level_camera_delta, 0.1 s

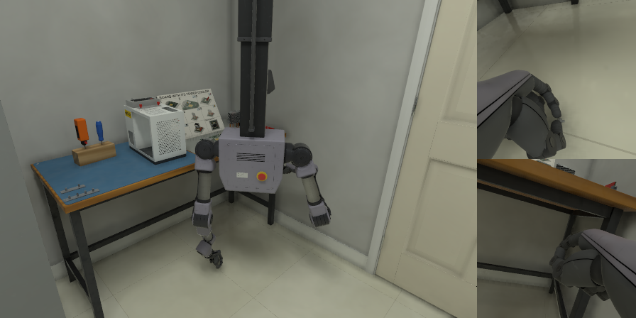R 260 801 1663, -58 79 20, -36 -47 80, 0, tips 33 78 95, 26 110 121, 5 40 64, -11 38 58, -27 36 55. L -104 1331 1443, 31 93 -19, -15 -15 -98, 0, tips 15 -36 108, 22 -54 109, 5 -43 71, -11 -41 62, -27 -38 57. Base. Camera 1353, 0 38 92, 100 -1 0

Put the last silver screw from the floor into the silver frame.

R500500499500500500500t500500500i500500500m500500500r500500500l500499501 L497491479498499499501t500498499i500501499m500500501r500500500l500500500 B500500500
